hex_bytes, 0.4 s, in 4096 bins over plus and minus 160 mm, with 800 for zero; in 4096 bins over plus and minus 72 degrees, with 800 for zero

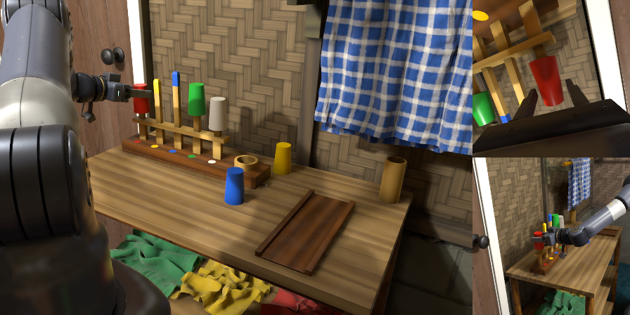R -271 286 1112, 66 23 72, -74 1 67, 59. Base. Camera 466, 1 40 92, 100 -2 0

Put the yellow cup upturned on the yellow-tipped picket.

81B8027C780080080076C800800800
